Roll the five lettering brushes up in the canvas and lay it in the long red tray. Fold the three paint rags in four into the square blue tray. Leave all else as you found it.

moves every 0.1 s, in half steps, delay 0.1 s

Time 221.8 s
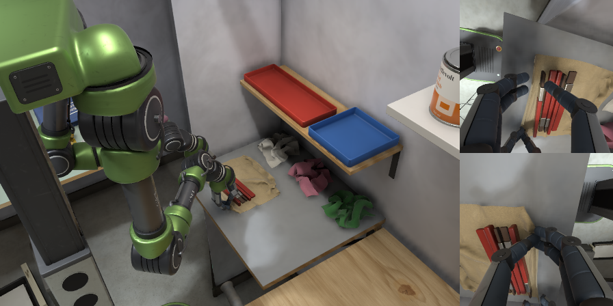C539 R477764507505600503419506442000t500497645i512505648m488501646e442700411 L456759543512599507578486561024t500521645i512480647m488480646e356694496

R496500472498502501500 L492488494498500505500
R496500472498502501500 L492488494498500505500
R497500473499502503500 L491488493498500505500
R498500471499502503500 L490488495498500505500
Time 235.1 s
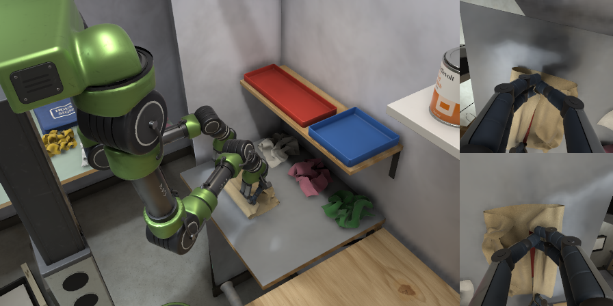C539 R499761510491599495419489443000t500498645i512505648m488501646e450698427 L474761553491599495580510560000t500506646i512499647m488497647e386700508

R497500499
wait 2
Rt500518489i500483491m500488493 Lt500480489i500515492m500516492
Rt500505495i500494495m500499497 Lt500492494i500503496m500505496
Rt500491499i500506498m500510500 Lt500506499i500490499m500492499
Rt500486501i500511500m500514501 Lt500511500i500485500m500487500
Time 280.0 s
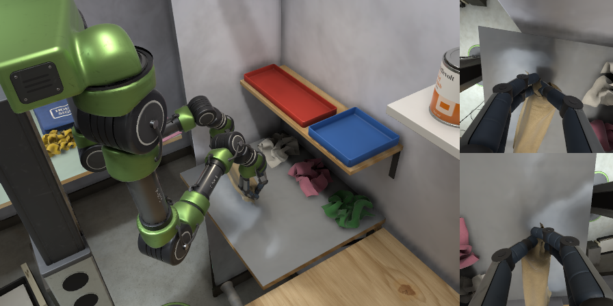C539 R501746503503600496411501455000t500498645i512500645m488509647e446699420 L474744554495599509584500554000t500505646i512496648m488493648e382699507

R500466500 L497462497
R500466500 L497462497
R500466500 L497460497
R502466499 L497460497
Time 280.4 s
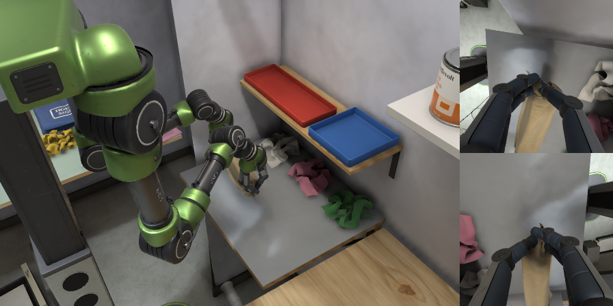C539 R501742503503600496411501455000t500498645i512500645m488509647e446699421 L473739554495599509584500554000t500505646i512496648m488493648e383699507

R502466499 L499462496
R502470499 L499466496
R500474500 L499470496
R500480500 L497476497
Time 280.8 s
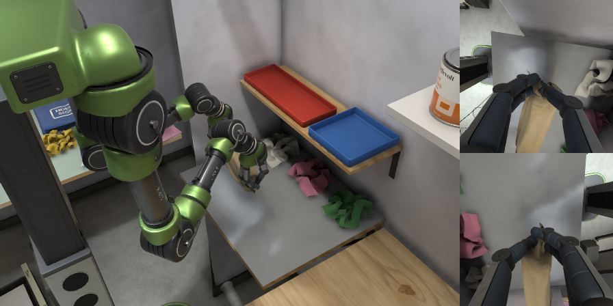C539 R501736504503600496411501455000t500498645i512500645m488509647e447699422 L473733554495599509584500554000t500505646i512496648m488493648e384700507

hold
R497492499
R497496499
hold
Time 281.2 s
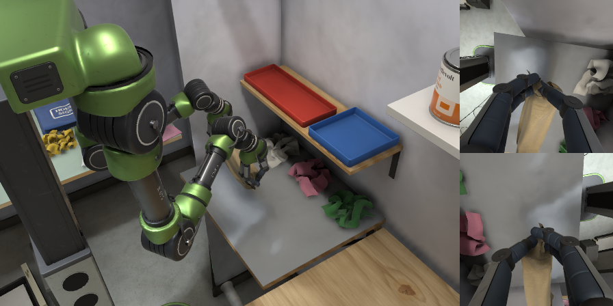C539 R501734504503600496411501455000t500498645i512500645m488509647e447699423 L473731554495599509584500554000t500505646i512496648m488493648e384700507

hold
R500486500 L499486498502498499500
R500474500 L499474498501494497500
R502456499501498497500 L500456500502492495500
R503444501502498495500 L500446500502490495500
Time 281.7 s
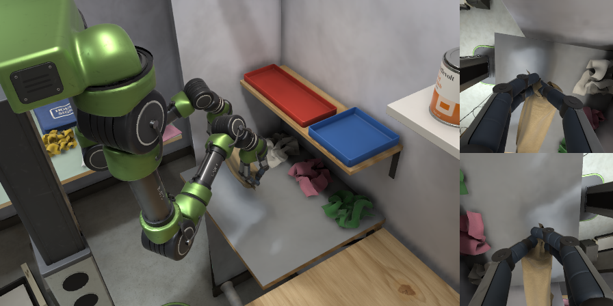C539 R502732504503600496411501455000t500498645i512500645m488509647e447699423 L473728554495599509583499556000t500505646i512496648m488493648e385700508

R503438501502498495500 L503438501502490493500
R503434501502498495500 L503436501502488493500
R503434501502498495500 L503436501502488493500
R504434501502498495500 L503436501502488493500
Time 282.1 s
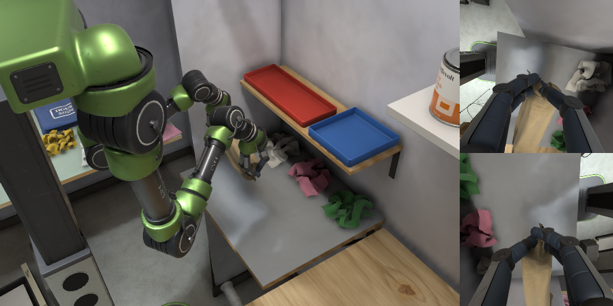C539 R502723504506600497412504454000t500498645i512500645m488509647e448699425 L474719554498599510580495560000t500505646i512496648m488493648e388700509

R505434502502498495500 L503436503502490495500
R505434502502498495500 L503436503502490493500
R507436502502498495500 L506436504502492493500
R508436504 L506438504502492493500
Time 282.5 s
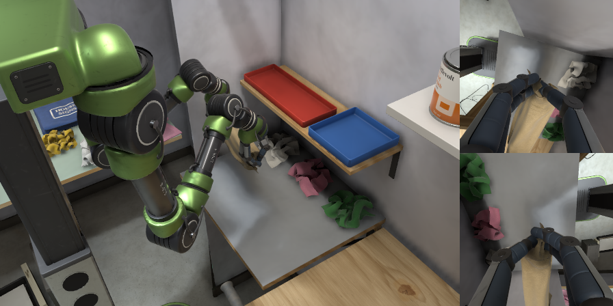C539 R503712505509600499412507453000t500498645i512500645m488509647e450698429 L474709555501599511576492565000t500505646i512496648m488493648e392699510

R508436506503498497500 L506436506502492495500
R511436507503498497500 L508438506502492495500
R512436509502498495500 L511436507502492495500
R513438508502500495500 L511438507502494495500
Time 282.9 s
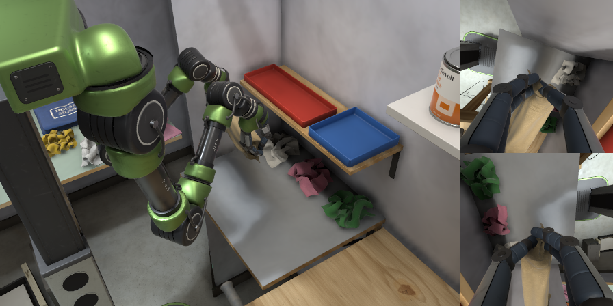C539 R505702506511599501413509452000t500498645i512500645m488509647e453697434 L476699556504599512572489568000t500505646i512496648m488493648e398699513

R514438510502500495500 L512438509502494495500
R513438508 L512438509501494496500
R516436509502500495500 L512438509501494496500
R516438509 L514438510501494496500
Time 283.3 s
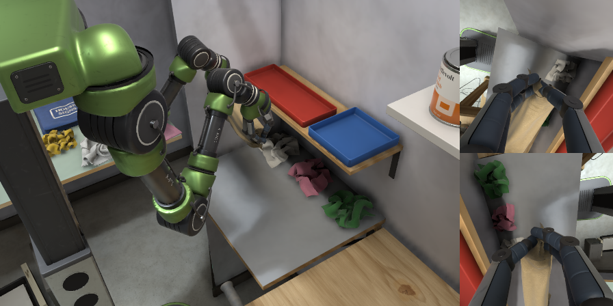C539 R508692508513599502413512452000t500498645i512500645m488509647e456695440 L478689558506599513570486570000t500505646i512496648m488493648e406697516

R517438511502500495500 L514438510502496495500
R519440512 L517440511502496495500
R522442514503500497500 L519442512502496495500
R524444515 L524444515501496496500
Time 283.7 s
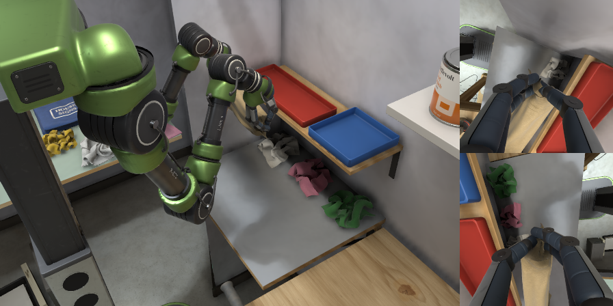C539 R511682511515599503414515452000t500498645i512500645m488509647e460691447 L481679560509599515567483572000t500505646i512496648m488493648e415694519

R530448519503500497500 L530448519501496496500
R533452522 L533452522
R538458525 L538460525501498497500
R543464527 L541464526
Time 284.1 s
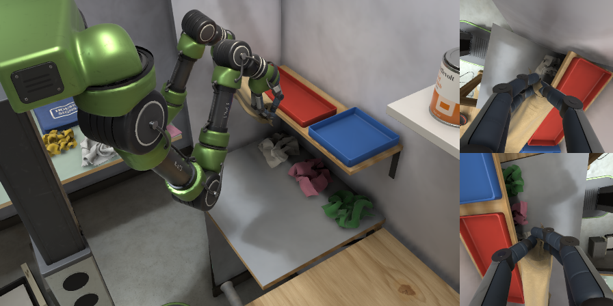C539 R517674514517599504414516452000t500498645i512500645m488509647e465687454 L487671564510598515565482573000t500505646i512496648m488493648e424690524

R546468528501500497500 L545470527
R549474530 L546474528
R549478530 L549478530
R550482529 L549484530
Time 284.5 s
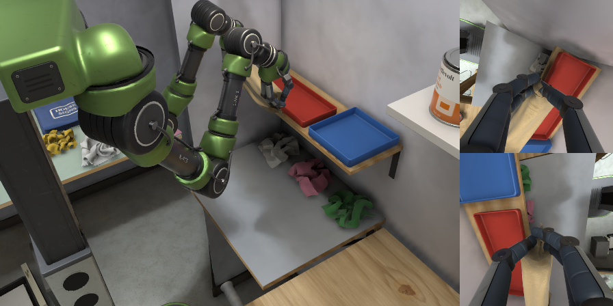C539 R525670519517598504414517452000t500498645i512500645m488509647e470683460 L494667569510598515565482573000t500505646i512496648m488493648e431686527

R551486531 L550488529
R553490530 L551490531
R553494530 L551494531
R553498530 L551496531
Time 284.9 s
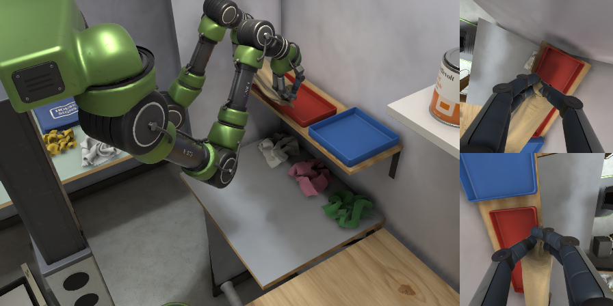C539 R532668524517598504414517452000t500498645i512500645m488509647e475678464 L502666573510598515565482574000t500505646i512496648m488493648e437682531

R553500530 L552500528
R553502530 L552504528
R550504529 L550504527
R545504527 L545504525
